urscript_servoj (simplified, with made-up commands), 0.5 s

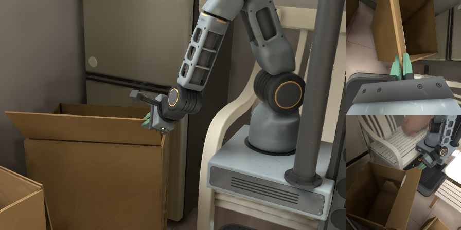R joints -39 17 145 75 -46 99, 404 111 737, 73 -29 -61, 30 -67 68, 5. Torso joints 310. Camera -185 1128 1211, 42 -84 -35, -89 -46 3
servoj([-0.6792, 0.3036, 2.5290, 1.3143, -0.7944, 1.7250])
rq_move(241)
set_torso([0.310])

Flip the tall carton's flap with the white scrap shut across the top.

servoj([-0.2920, 0.0559, 2.5391, 1.2160, -0.2581, 1.6176])
rq_move(239)
